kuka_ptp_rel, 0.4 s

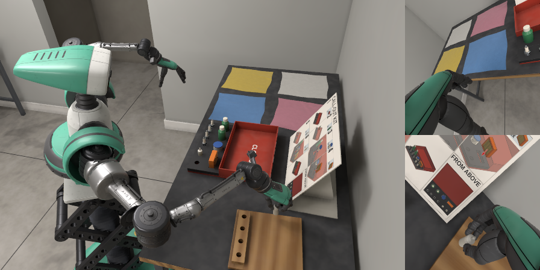R joints 79 70 -72 93 58 -63 47, 590 -416 73, 0 0 -100, 94 -33 0, 12, tips 15 31 124, 24 59 125, 6 58 125, -10 42 57, -22 42 52. L joints 53 108 -34 130 89 -59 33, 420 357 190, -1 0 -100, -100 1 1, 96, tips 15 12 123, 21 -106 124, 4 -106 125, -13 -107 122, -28 -104 102. Torso joints 233. Base. Camera 174 -1024 975, 21 75 -63, 95 -31 -5

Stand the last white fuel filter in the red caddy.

R: PTP_REL {A1 2.25, A2 3.08, A3 3.19, A4 9.96, A5 2.22, A6 -7.07, A7 0.98}
R: GRIP(0.0)
R: SET_ring({ring_x 0.1, ring_y 1.4, ring_z -1.0})
